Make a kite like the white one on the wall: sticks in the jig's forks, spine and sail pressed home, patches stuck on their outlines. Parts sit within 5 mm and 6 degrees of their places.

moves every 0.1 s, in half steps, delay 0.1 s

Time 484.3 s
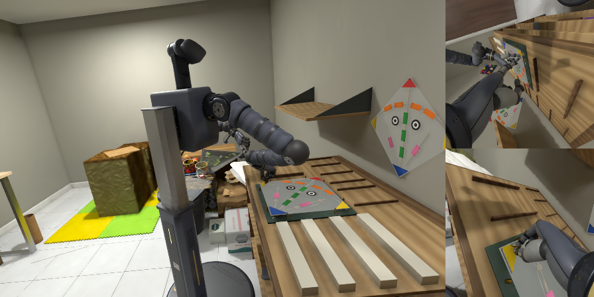C515 R548631533504599515577487562000t515541624i516555625m507544572r490540565l479540558e560563441 L539599601589545496517476596000t533422595i527357597m505459564r490463561l478463555e424557627

R495498496508496490500
R496502498506498494500
R497504499
R500504500
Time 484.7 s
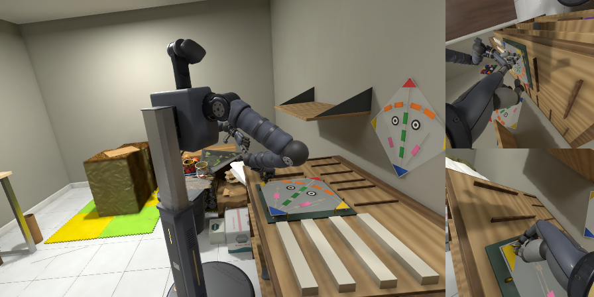C515 R547631533509598520575480564000t515541624i516555625m507544572r490540565l479540558e559563438 L539599601589545496517476596000t533422595i527357597m505459564r490463561l478463555e424557627

R500504500t501502500
hold
hold
L507514480
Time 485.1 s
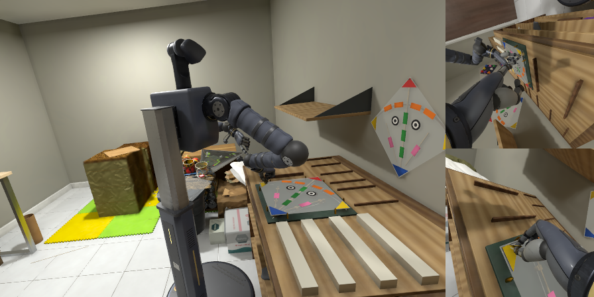C515 R547631533509597520575480564000t515542624i516555626m507544572r490540565l479540558e559563438 L539599601589545496517476596000t533422595i527357597m505459564r490463561l478463555e424557627

L512528458
L516538437
L518542429
L519546426e529522483
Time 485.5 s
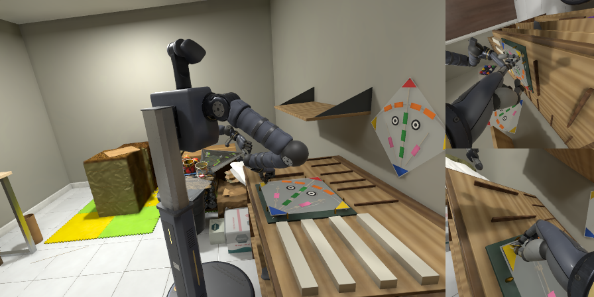C515 R547631533509598520575480564000t515542624i516555626m507544572r490540565l479540558e559563438 L542606589589545496517476596000t533422595i527357597m505459564r490463561l478463555e428562624

L519546426
L520546428
L520544428
L518540436
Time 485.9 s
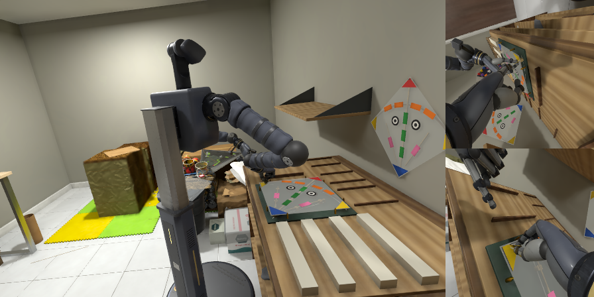C515 R547631533509598520575480564000t515542624i516555626m507544572r490540565l479540558e559563438 L546615575589545496517476596000t533422595i527357597m505459564r490463561l478463555e434566620

L515532447
L513524460e525510483
L513518471e522504487
L512514477
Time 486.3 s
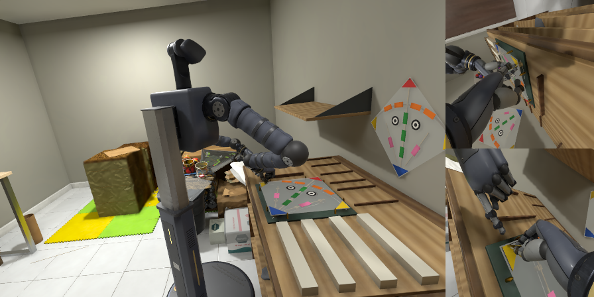C515 R547631533509598520575480564000t515542624i516555626m507544572r490540565l479540558e559563438 L549621565589545496517476596000t533422595i527357597m505459564r490463561l478463555e440570615

L508514479
L508512479
L509512481
L506508487
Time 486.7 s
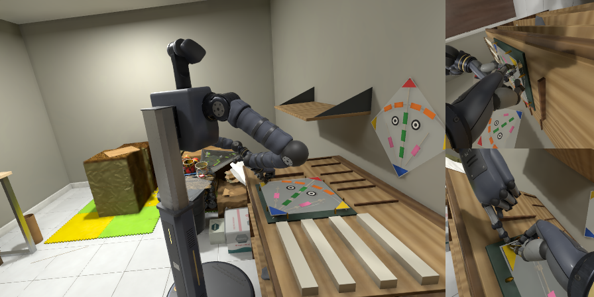C515 R547631533509598520575480564000t515542624i516555626m507544572r490540565l479540558e559563438 L551624559589545496517476596000t533422595i527357597m505459564r490463561l478463555e444572612

hold
hold
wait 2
L502506496
R500502500 L504512491
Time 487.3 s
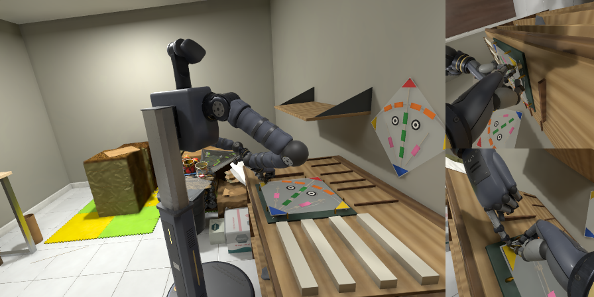C515 R547631533509598520575480564000t515542624i516555626m507544572r490540565l479540558e559563438 L552625559589545496517476596000t533422595i527357597m505459564r490463561l478463555e444572611

L506514490
R500504500 L505510492
L502508496
L502506499
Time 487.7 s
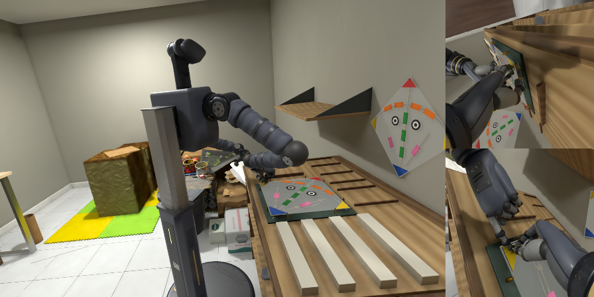C515 R547631533509597520575480564000t515543624i516555626m507544572r490540565l479540558e559563438 L553627557589545496517476596000t533422595i527357597m505459564r490463561l478463555e445574609

L500506500
R500506500 L500504500
hold
Li501501501
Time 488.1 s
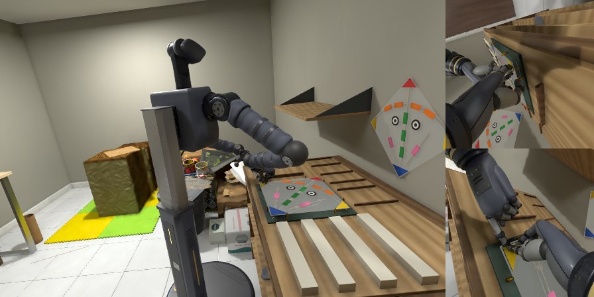C515 R547631533509597520575480564000t515543624i516556626m507544572r490540565l479540558e559563438 L553628557589545496517476596000t533422595i526357597m505459564r490463561l478463555e445574608

Li502501502
hold
Li501500500
R503504501502500496500i500499500 L503504501
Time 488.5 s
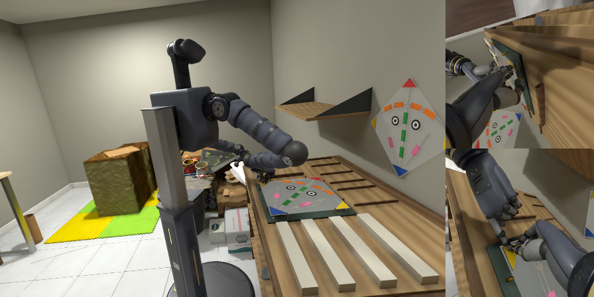C515 R547631533509597520575480563000t515543624i516556626m507544572r490540565l479540558e559563438 L552628557589545495517477596000t533422595i526357598m505459564r490463561l478463555e445574608

R503504501508500493500t500499500i500501500
R503504501512500488500t500498500i500502500 Li502500499
R504502502512500486500t500497500i500504500 Li502499499
R506500503512500486500t500496500i499505500 Li502500500
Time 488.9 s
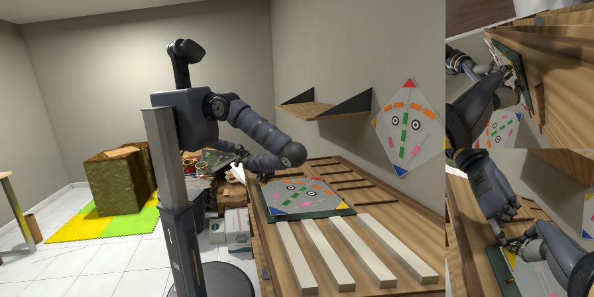C515 R547631533516595527573470562000t515540624i516558626m507544572r490540565l479540558e557564437 L553628557589545495517477596000t533422595i526357597m505459564r490463561l478463555e445575608

R506500503513500487500t500485500i499511500m500500501r500500501 Li502501501
R506500503510500489500t500484499l500500501 L500502500i502500500
R505500504506500494500t500484499
Rt500486500m500500501 Li502501501
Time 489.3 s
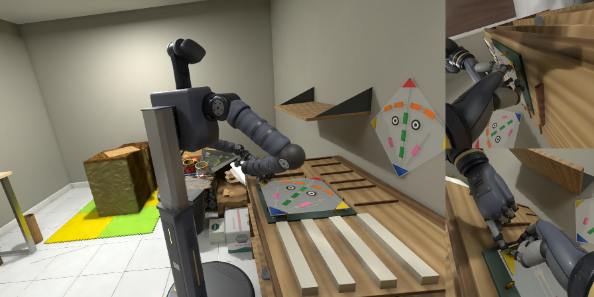C515 R549630534523591534570461560011t515530623i515568626m507544573r490540566l478540559e555565436 L553628557589545495517477596000t533422595i526357597m505459564r490463561l478463555e445575608

Rt500488501i500499500 Li502500501
hold
Rt500490502
Li502500499
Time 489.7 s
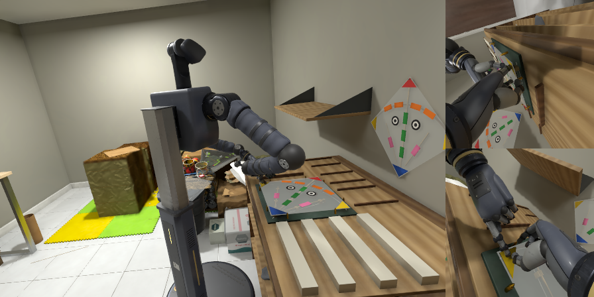C515 R549630534523591534570460559015t515526622i515568626m507544574r490540566l478540559e555565436 L553628557589545495517477596000t533422595i526356597m505459564r490463561l478463555e445575608

Rt500491503
R499502498
R502494499 Li502499499
R505486504 Li502499499
R515488517t499493502
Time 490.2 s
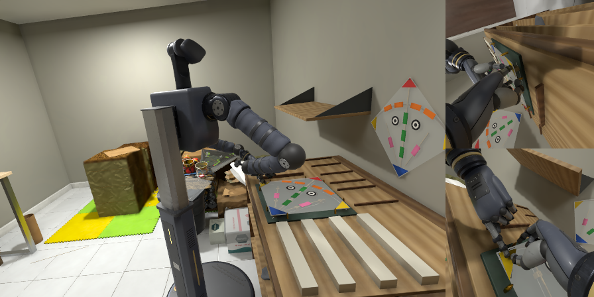C515 R549629534523591534570461559019t516522625i515568626m507544574r490540566l478540559e556565436 L553628557589545495517477596000t533422595i526356597m505459564r490463561l478463555e445575608

R523494531t500501500 Li502499499
R519506524t500507499
R509514511t500508499
R501512502t500506499
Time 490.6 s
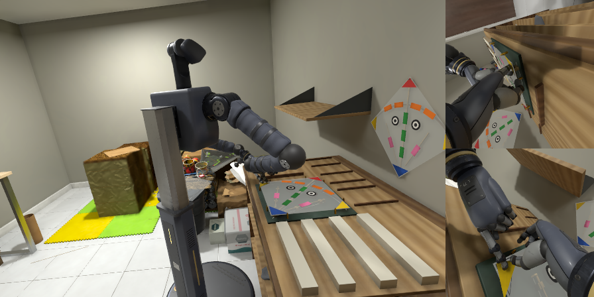C515 R553629539523591534570461559017t515524625i515568626m507544574r490540566l478540559e556566439 L553628557589545495517477596000t533422595i526355595m505459564r490463561l478463555e445575608

Re503502505 Li502500499
hold
Rt500501500 Li502499499
R503502501 Li502499499
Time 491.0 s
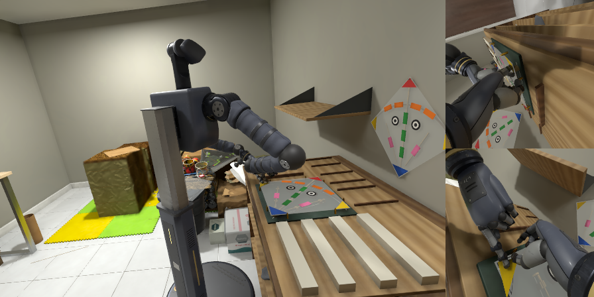C515 R552630539523591534570461559014t515526624i515568626m507544574r490540566l478540559e557567439 L553628557589545495517477596000t533422595i526356597m505459564r490463561l478463555e445575608

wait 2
R501502502
R502504503
R503504505t499500500
R503504505
